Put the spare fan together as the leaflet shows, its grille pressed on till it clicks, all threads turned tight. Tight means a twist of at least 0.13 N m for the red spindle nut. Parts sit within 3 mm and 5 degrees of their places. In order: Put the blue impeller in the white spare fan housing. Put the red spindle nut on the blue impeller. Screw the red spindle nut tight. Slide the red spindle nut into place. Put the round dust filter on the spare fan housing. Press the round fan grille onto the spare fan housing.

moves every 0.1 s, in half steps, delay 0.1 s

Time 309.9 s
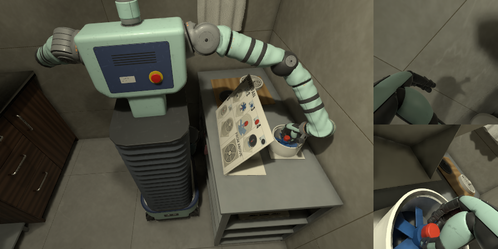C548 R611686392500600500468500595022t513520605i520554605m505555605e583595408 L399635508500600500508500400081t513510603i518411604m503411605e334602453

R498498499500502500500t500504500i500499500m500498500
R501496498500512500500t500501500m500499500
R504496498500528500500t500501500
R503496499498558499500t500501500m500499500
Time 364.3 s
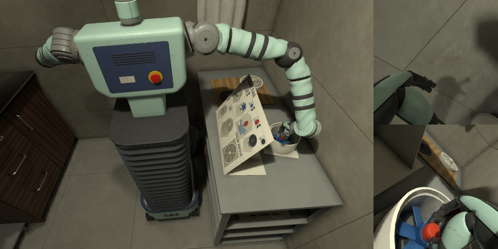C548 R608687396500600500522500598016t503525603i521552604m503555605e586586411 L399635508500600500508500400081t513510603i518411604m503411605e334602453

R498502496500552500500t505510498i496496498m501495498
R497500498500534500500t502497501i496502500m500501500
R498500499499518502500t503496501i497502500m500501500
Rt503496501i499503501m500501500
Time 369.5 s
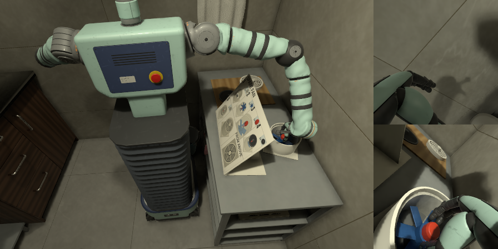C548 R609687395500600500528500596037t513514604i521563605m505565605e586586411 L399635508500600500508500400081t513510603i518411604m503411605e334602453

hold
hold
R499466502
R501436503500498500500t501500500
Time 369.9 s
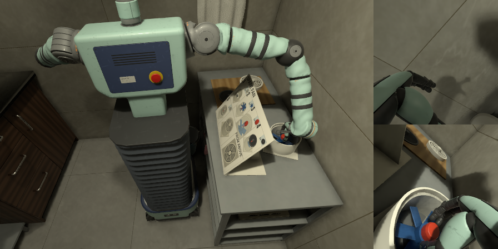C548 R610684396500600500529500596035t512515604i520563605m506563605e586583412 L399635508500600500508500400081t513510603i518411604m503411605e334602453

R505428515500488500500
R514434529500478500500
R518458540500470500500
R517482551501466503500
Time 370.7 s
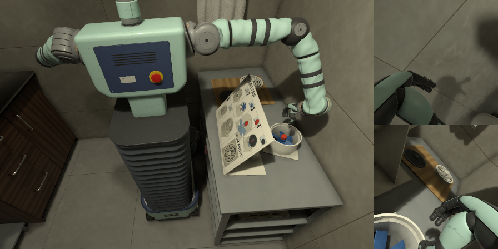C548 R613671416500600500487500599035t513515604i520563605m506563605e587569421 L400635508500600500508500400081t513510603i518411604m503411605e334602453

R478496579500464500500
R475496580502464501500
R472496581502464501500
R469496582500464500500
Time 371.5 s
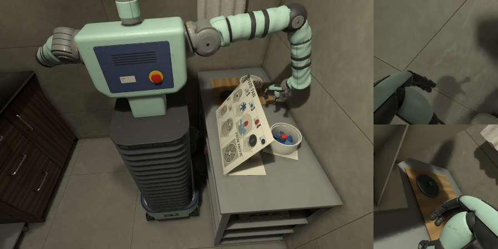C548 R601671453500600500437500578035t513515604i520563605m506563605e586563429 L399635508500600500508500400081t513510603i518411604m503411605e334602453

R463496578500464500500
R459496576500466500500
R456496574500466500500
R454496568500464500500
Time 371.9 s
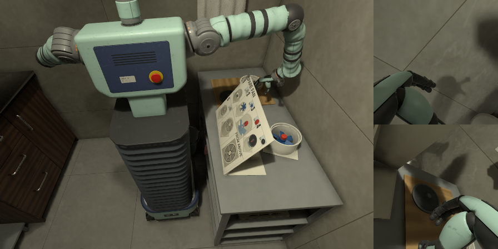C548 R592671471500600499418501558035t513515604i520563605m506563605e585565434 L399635508500600500508500400081t513510603i518411604m503411605e334602453

R450496564500464500500
R444496558500466500500e493512537
R438496548502466501500e493512537
R430496538502464501500e493510528
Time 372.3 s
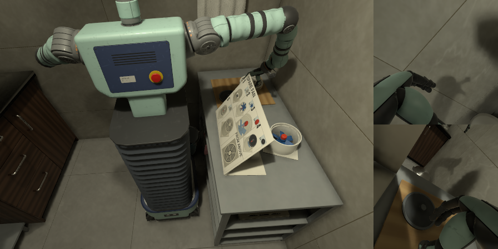C548 R581671484500600500406500533035t513515604i520563605m506563605e584568441 L399635508500600500508500400081t513510603i518411604m503411605e334602453

R418500522500464500500e494512522
R414506513500466500500e494514522
R423526506500472500500e491526532
R442544504500480500500e489538531
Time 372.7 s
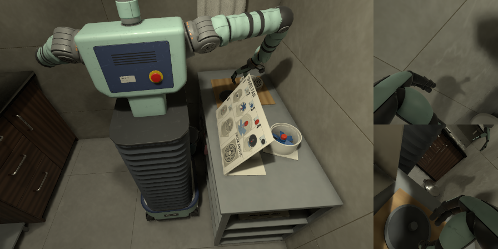C548 R563674488501600500400501509035t513515604i520563605m506563605e583572447 L399635508500600500508500400081t513510603i518411604m503411605e334602453

R467556502500488500500
R485562498
R495558497500498500500
R499550497
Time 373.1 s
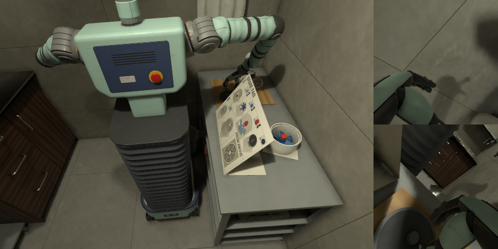C548 R558687489500600499400500503035t513515604i520563605m506563605e580584452 L399635508500600500508500400081t513510603i518411604m503411605e334602453

R499528497
hold
hold
hold
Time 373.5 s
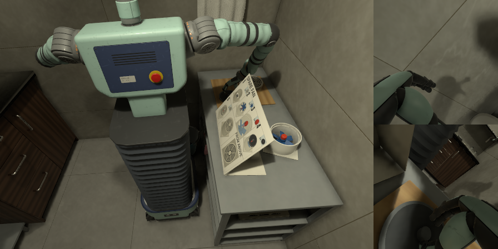C548 R559692489500600500400500503035t513515604i520563605m506563605e579587452 L399635508500600500508500400081t513510603i518411604m503411605e334602453

R498506499t500502500i500498500m500498500
R498514499t500504500i499498500
R500512500t501518497i499492499m499492498
R499508497t500503500i500497500m500496500
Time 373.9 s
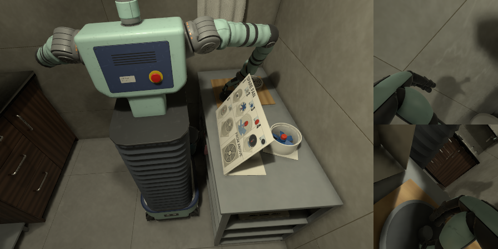C548 R559695489500600500400500503027t513520604i520560605m505560605e579590453 L399635508500600500508500400081t513510603i518411604m503411605e334602453

R499504497t500502501i500496501m500496501
R499502497t499499502i500498501m500497501
Ri500496500m500496500
R498500499t500507498i500495498m500495498
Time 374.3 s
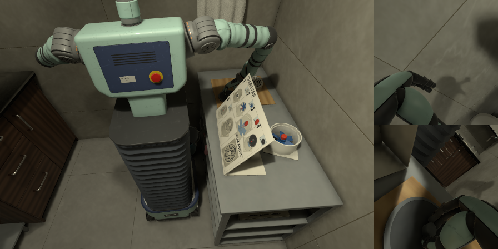C548 R559696489500600500400500503019t513524605i520556605m505555605e578591453 L399635508500600500508500400081t513510603i518411604m503411605e334602453

Rt502524491i498487496m499488495
Rt504533484i498483494m499484493
Rt503529487i498485495m499486494
Rt503526488i498486495
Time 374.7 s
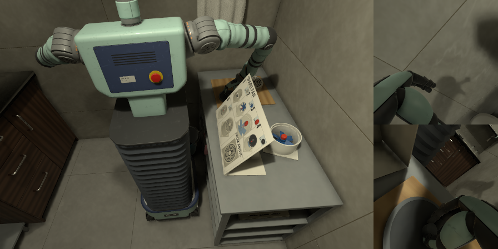C548 R559696489500600500400500503013t513527604i521553605m505553604e578591453 L399635508500600500508500400081t513510603i518411604m503411605e334602453

R499492497t502520492i498490497m500490496
R499466497t502515495i498492498m501493498
R498438499t501510496i499494498m501495498
R498420499t501507498i499495499m501496499
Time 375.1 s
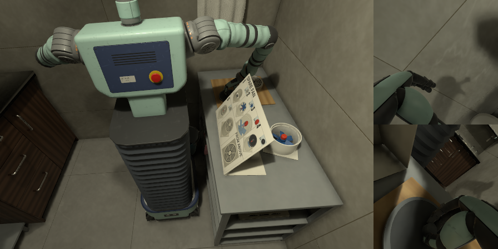C548 R559690489501600500400501503014t513527604i520554605m505554605e580585452 L399635508500600499508500400081t513510603i518411604m503411605e334602453

R503414499500502500500t500504499i499497499m500497499
R523418504499508502500t500504499
R548430509499516502500
R575458518499526502500t501506499
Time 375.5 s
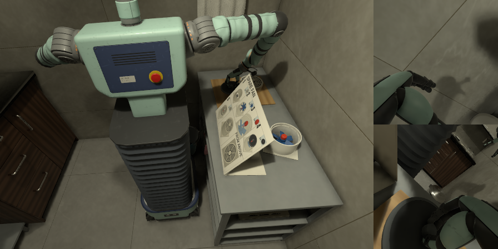C548 R564673490501600500400501509016t513525604i520553605m505553605e583572447 L399635508500600500508500400081t513510603i518411604m503411605e334602453

R594484517500532500500t501509498i499496499m500496498
R596496504502534501500t501512497i499494499m500494498
R590498484502536501500
R576496456501536498500t501511497
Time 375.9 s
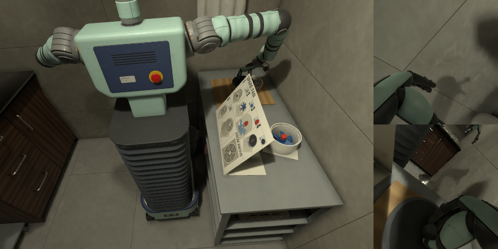C548 R585671491499600500406499535015t513526604i520553605m505553605e584573444 L399635509500600499508499400081t513510603i518411604m503411605e334602453

R563496430501534498500t501508497i499495498m500495498
R549496410501534498500t501506499i499497499m500497499
R539496400499532497500t500504499
R532498396500528500500m500498499
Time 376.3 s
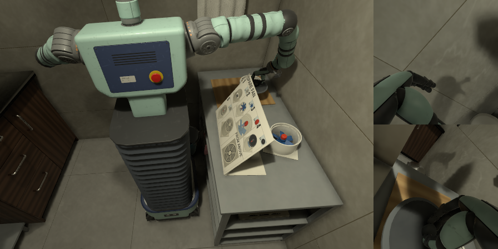C548 R597671473500600500418500558016t513525604i520553605m506553605e586568435 L399635508500600500508500400081t513510603i518411604m503411605e334602453

R526498395500526500500
R519498394500524500500i500498499
R516496392500524500500t500504499
R514496391500524500500t500505499
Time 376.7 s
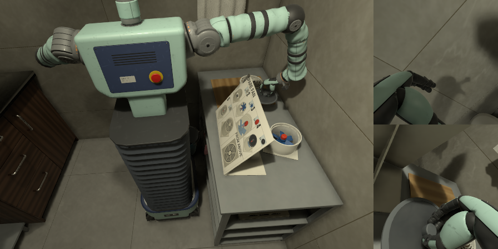C548 R601671452500600500429500571016t513525604i520553605m506553605e586563429 L399635508500600499508500400081t513510603i518411604m503411605e334602453

R513496392500522500500t501507498i500497499m500497499
R513498392500522500500t501510497i499496499m500496498
R515498393500522500500i499495499m500495498
R515498393498522499500t501511497e506528478
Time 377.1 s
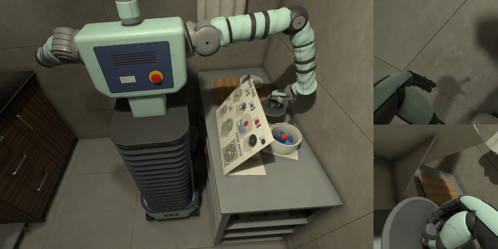C548 R604671428500600500443500582015t513525604i520553605m506553605e587566423 L399635508500600500508500400081t513510603i518411604m503411605e334602453

R515496393498522499500t501512497i499494498m499494498e504532477
R517496394500522500500
R517500397500522500500t501510497
R515512421500516500500t501509497i499495499m500495498
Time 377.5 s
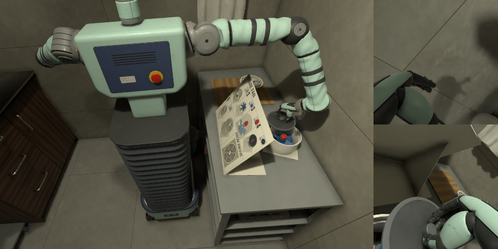C548 R608671405500600500458500591015t513526604i520553605m505553605e587574416 L399635508500600500508500400081t513510603i518411604m503411605e334602453

R509522448498510499500t500508498i499496499m500496499
R503514474
R500502493t500508498
Rt500507498
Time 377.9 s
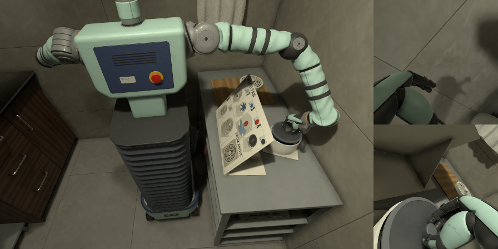C548 R610674395499600500464500593015t513525604i520553605m505553605e586580411 L399635508500600500508500400081t513510603i518411604m503411605e334602453

Rt500506498i500497499m500497498
Rt500505499m500497499
hold
R499502502t501510498i499496499m500496499
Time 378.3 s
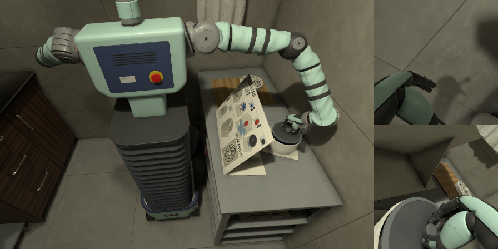C548 R610674395500600499464501593016t513525604i520553605m505553605e586580411 L399635508500600500508500400081t513510603i518411604m503411605e334602453

R498510503t501511497i499495499m500495498
R498514503t501510497
R497514501t500507498i499496499m500496498
R498514499t500505499i500497499m500497499
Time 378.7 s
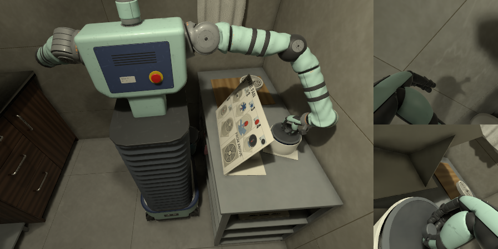C548 R610678396500600499464500593015t513525604i520553605m505553605e586583411 L399635508500600500508500400081t513510603i518411604m503411605e334602453

R498514499t500504499i500498499m500498499
R498512499t500503500i500499500m500499500
Rt500501500i500501500m500500501
Rt500500499m500501500
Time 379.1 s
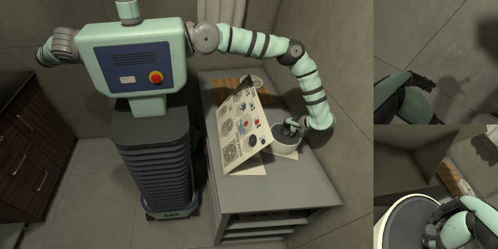C548 R610681396500600499464500593016t512524605i520553605m505553605e586585410 L399635508500600500508500400081t513510603i518411604m503411605e334602453

Rt500499500i500502500m500502500
Rt500498499i500503500m500503499
Rt500497500i500503500m500503500
Rt500493500i500507500m500507500
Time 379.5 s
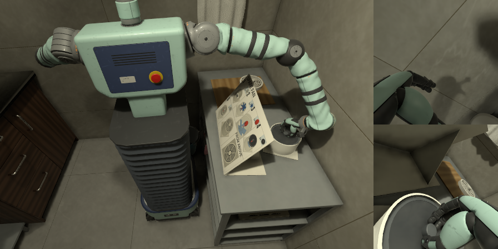C548 R610681396500600499464501593021t512522604i520556605m505556605e586585410 L399635508500600500508500400081t513510603i518411604m503411605e334602453

Rm500507500
Ri500505500m500505500
hold
hold
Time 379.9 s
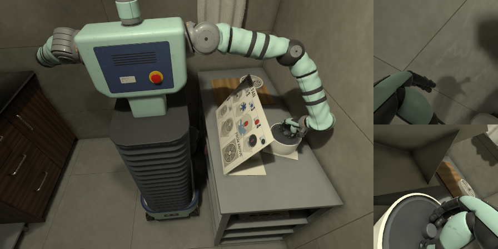C548 R610681396500600499464501593033t512516604i520562605m505562605e586585410 L399635508500600500508500400081t513510603i518411604m503411605e334602453

R498496499
hold
hold
R498466499t500495500i500505500m500506500
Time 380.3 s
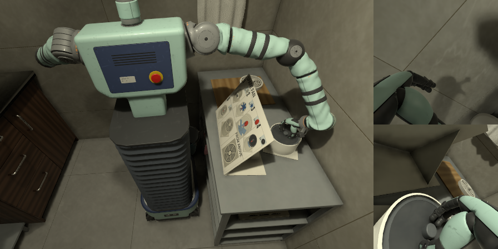C548 R610681396500600499464501593034t512516604i520562605m505562605e586585410 L399635508500600500508500400081t513510603i518411604m503411605e334602453

R497442505t500493500i500507500m500508500
R495450536500502500500
R494470570
R494484591502502501500
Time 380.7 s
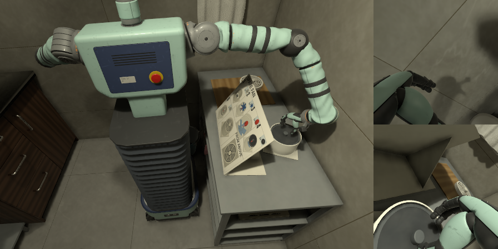C548 R610671404500600499465501594047t512510604i520569605m505570605e587573416 L399635508500600500508500400081t513510603i518411604m503411605e334602453

R495492601502502501500
R494496603
R494496603502502501500
R493496602500504500500
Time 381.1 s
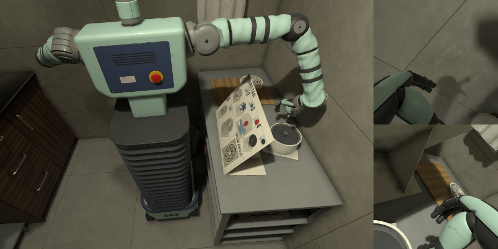C548 R609671424500600500466500594048t512509604i520569605m505570605e587566424 L399635508500600500508500400081t513510603i518411604m503411605e334602453

R493496602
R494494603502502501500
R494496603502502501500
R494496603500502500500
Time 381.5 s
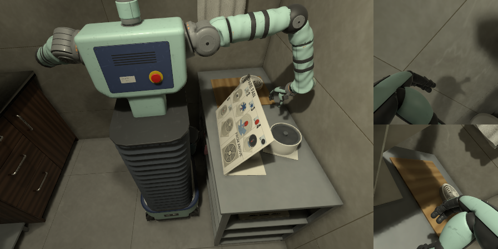C548 R608671450500600500468500595048t512509604i520569605m505570605e586563428 L399635508500600500508500400081t513510603i518411604m503411605e334602453

R494496603
R493494602501504498500
R493494602
R493496602502504501500
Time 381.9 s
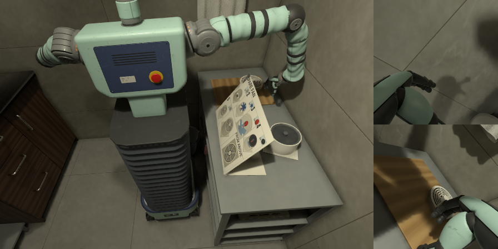C548 R608671470500600499470501595048t512509604i520569605m505570605e586565432 L399635508500600500508500400081t513510603i518411604m503411605e334602453

R491496601502504501500e496524535
R490496602501504498500
R490494602501504498500
R486496600501506498500
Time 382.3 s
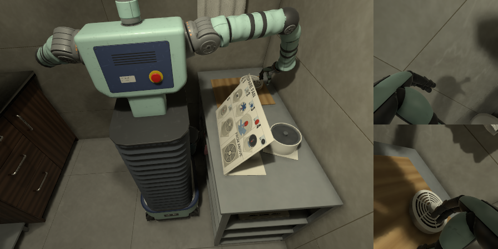C548 R606671494500600499473501596048t512509604i520569605m505570605e585571440 L399635508500600500508500400081t513510603i518411604m503411605e334602453

R483498598501508498500
R475506592501510498500
R470518580501512498500
R477538552503510499500
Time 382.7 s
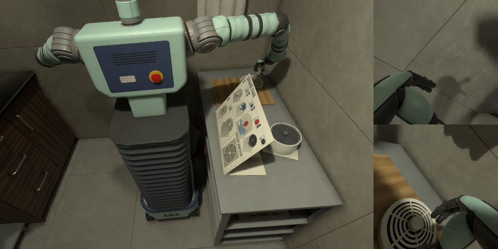C548 R602673515500600499479501598048t512509604i520569605m505570605e581578452 L399635508500600500508500400081t513510603i518411604m503411605e334602453

R486554524502506501500
R492558507
R495552497
R499530495
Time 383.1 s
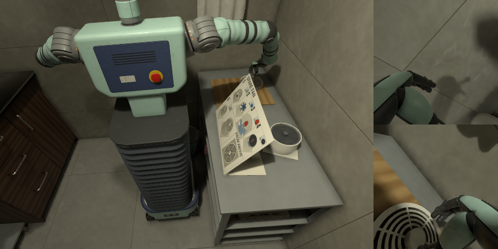C548 R600686521499600499483500598048t512509604i520569605m505570605e576591457 L399635508500600500508500400081t513510603i518411604m503411605e334602453

hold
hold
hold
hold
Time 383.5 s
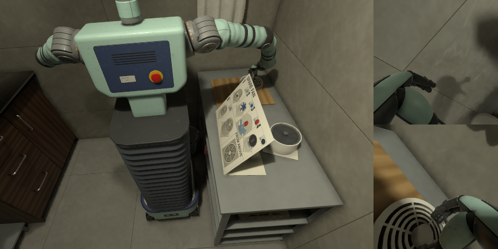C548 R600687521499600500483500598048t512509604i520569605m505570605e576592457 L399635508500600500508500400081t513510603i518411604m503411605e334602453

R499506497t501503500i500497500m500498500
R498514496t501505500i500498500
R497514498t501516498i499493500m500493499
R498506499t500504500i500496500m500496500
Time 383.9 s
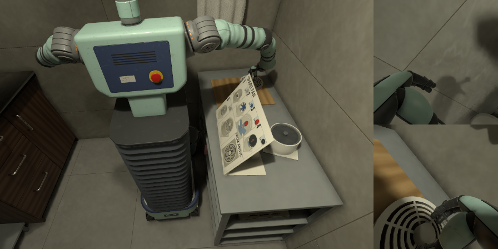C548 R600690521499600500483500599040t513515604i520566605m505567605e575595458 L399635508500600500508500400081t513510603i518411604m503411605e334602453

R498502499t500504500i500495500m500496500
R497502498t500496501i500495500m500496501
hold
R499498497i500497500m500496500
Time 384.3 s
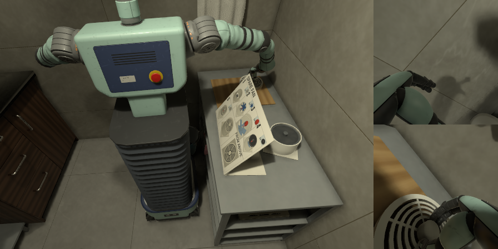C548 R600691521499600500483500598032t513516605i520560605m505562605e574597458 L399635508500600500508500400081t513510603i518411604m503411605e334602453

Rt500508499i500497500
Rt501522494i499491498m500492497
Rt503535487i498484495m500485494
R498496499t502527491i498487496m500487495
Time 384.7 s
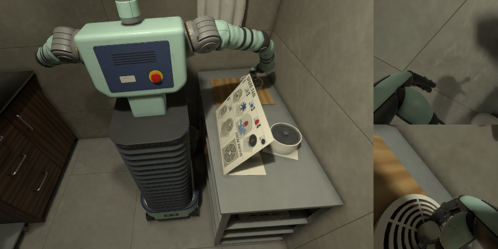C548 R600691521499600500483500599027t513520604i520559605m505560605e574597458 L399635508500600500508500400081t513510603i518411604m503411605e334602453

Rt502523493
R498492499t502519494i499490497m500490497
R499468497t501515496i499492498m500493498
R499440497t501511498i500495499m500495499
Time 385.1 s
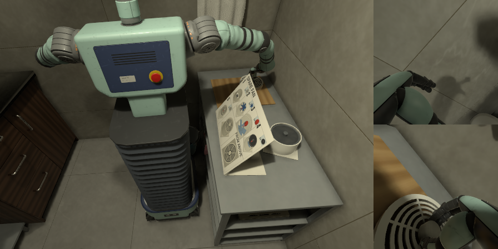C548 R600691521499600500483500599026t513520604i520558605m505560605e575594457 L399635508500600499508500400081t513510603i518411604m503411605e334602453

R499422495t501507498i499496499m500496499
R501416489500498500500t501505499i500497500m500497500
R515426469500494500500t501504499i500498500m500498500
R529442445500492500500t501506499i500497500m500496499
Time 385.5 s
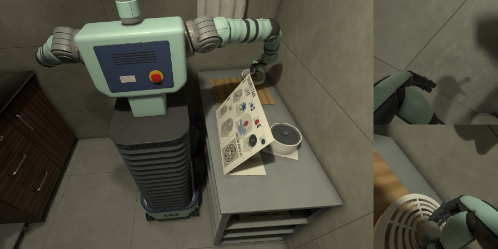C548 R601675519500600500482500598028t513519604i520559605m505560605e581578452 L399635508500600500508500400081t513510603i518411604m503411605e334602453

R534466420t501510498i499495499m500494498
R531486405t500509498
R524494398499502502500
R516496396499506502500
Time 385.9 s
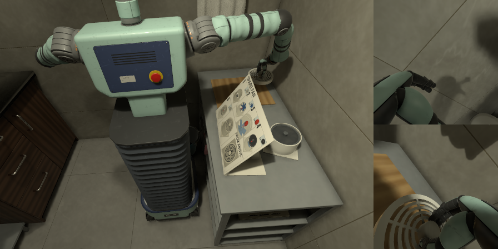C548 R608669499500600500480500598027t513519604i520558605m506560605e585570440 L400635508500600500508500400081t513510603i518411604m503411605e334602453

R511496396500508500500
R509496395500508500500
R507496396499510502500
R507498396499510502500
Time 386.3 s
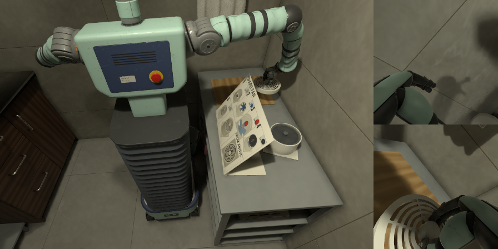C548 R610669476500600500487500599027t513519604i520558605m506560605e586563431 L399635508500600500508500400081t513510603i518411604m503411605e334602453

R507498396500510500500
R507496396498512499500
R507496396500512500500
R504498396500512500500
